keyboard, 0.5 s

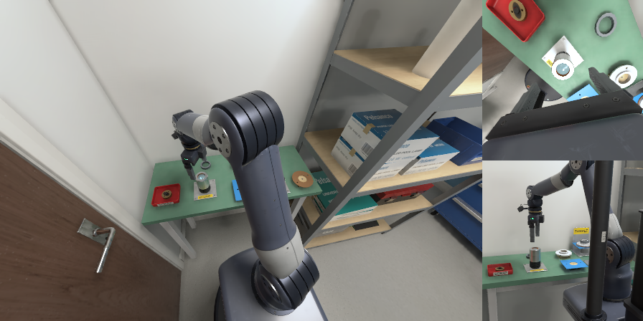R -181 519 453, 0 100 0, 25 0 97, 100. Base. Camera 692, 0 72 69, 100 0 0

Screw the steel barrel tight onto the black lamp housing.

esc
